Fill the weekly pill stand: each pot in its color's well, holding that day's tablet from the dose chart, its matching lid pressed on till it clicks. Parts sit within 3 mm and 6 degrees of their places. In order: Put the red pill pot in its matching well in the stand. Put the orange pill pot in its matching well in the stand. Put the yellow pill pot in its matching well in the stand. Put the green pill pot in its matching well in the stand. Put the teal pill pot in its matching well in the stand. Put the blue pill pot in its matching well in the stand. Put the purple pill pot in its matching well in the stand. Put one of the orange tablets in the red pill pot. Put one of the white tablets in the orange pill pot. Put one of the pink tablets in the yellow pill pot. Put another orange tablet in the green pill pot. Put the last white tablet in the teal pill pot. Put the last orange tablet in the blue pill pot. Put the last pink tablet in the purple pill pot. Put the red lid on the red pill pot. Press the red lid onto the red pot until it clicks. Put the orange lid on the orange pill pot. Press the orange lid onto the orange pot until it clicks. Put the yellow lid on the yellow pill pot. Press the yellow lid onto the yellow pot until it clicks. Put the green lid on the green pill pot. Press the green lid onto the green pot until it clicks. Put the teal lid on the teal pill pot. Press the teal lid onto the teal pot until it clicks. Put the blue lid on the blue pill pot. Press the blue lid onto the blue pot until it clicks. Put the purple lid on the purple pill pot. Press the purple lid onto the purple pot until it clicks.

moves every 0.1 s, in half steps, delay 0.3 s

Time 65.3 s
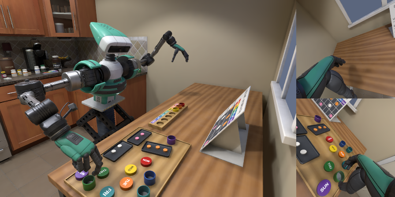C520 R452595351500600500597500476045t515517624i524577625m506577625r490540566l478539560e373551417 L565538584500600500400500501096t515512623i521394624m504394625r487393622l472396602e501541639

hold
hold
hold
R502516503
R505532504
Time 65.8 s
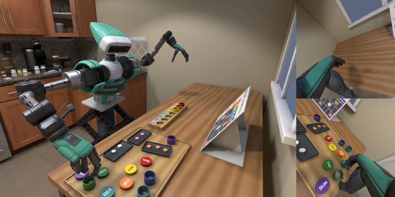C520 R451596350499600500597500476045t515517624i524577625m506577625r490540566l478539560e374551417 L565538584500600500400500501096t515512623i521394624m504394625r487393622l472396602e501541639

R502536503
R501532502t500503500i500497500m500498500
R500524500t500509500i500491500m500492500
R500516500t500512500i500488500m500489500
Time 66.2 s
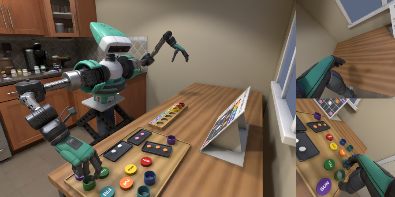C520 R452600351499600500597501476045t515517624i524577625m506577625r490540566l478539560e374551417 L565538584500600500400500501096t515512623i521394624m504394625r487393622l472396602e501541639

R500508500t500501500i500499500m501500500
Rt500505499i499499499m500500499r500500499l501500499
Rt501512497i499497498m500498498r500500497l501500497
Rt501514497i499494499m500494499
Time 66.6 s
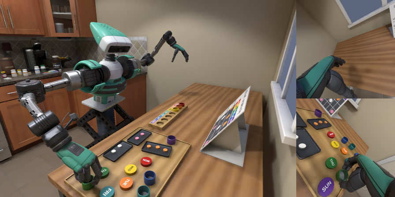C520 R452604351500600500597500476034t515522625i524569626m506571625r490540566l478539560e374551417 L565538584500600500400500501096t515512623i521394624m504394625r487393622l472396602e501541639

R500496500t501510498i500495499m500495499r500500497l501500497
R501472502t501508498r500500497l501500497
R505446508r500500497
R520436532r500500497l500500498
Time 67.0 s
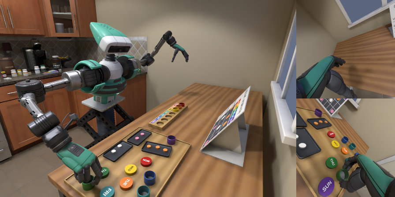C520 R452605351499600500597500476033t515523624i524571625m506572625r490540563l479539557e374551417 L565538584500600500400500501096t515512623i521394624m504394625r487393622l472396602e501541639

R536440558r500500497l500500498
R548460576t500510498l500500498e489504505
R554482586t501512498i499495499m500495499r500501498l500501498e492506505
R559496590t501513498i499494499m500494499e497502502
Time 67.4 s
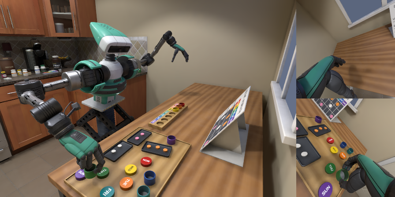C520 R455594356500600500597500476033t515523624i524570625m506572625r490540560l479540554e373551417 L565538584500600500400500501096t515512623i521394624m504394625r487393622l472396602e501541639

R560502592t501514497m500493498l500501499e503498498
R560500592t501513497r499501499l500501499e508498495
R560498592i499493499
R559500590r499501499l500501499
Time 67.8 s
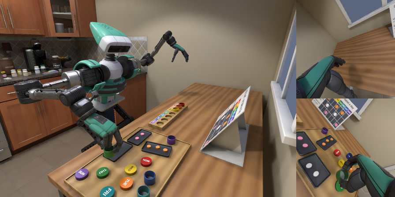C520 R468590375500600500597500476033t515523624i524570625m506572625r491540558l479540552e371551419 L565538584500600500400500501096t515512623i521394624m504394625r487393622l472396602e501541639

R559500590
R560500592
R560502592r500502499
R559502590
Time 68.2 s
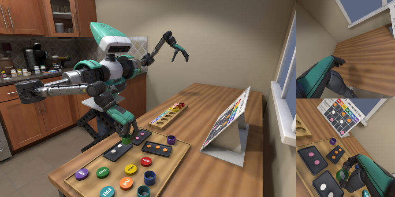C520 R481590394500600500597500476033t515523624i524570626m506572625r490541557l478542551e374550416 L565538584500600500400500501096t515512623i521394624m504394625r487393622l472396602e501541639

R559502590
R560502592
R560504592e581488478
R557504591e586484483
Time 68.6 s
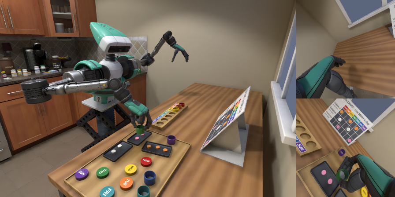C520 R496591417500600500597500477033t515523624i524570626m506572625r490543556l478542551e388548410 L565538584500600500400500501096t515512623i521394624m504394625r487393622l472396602e501541639

R557504591e592484489
R559506590
R560506592
R559506593
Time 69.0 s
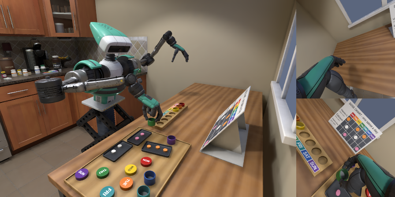C520 R507591434500600500597500477033t515523624i524570626m506572625r490543556l478542551e402546407 L565538584500600500400500501096t515512623i521394624m504394625r487393622l472396602e501541639

R560506592501500497500e606490523
R560506592e605490531
R557504591e604494541
R555506588e595496546
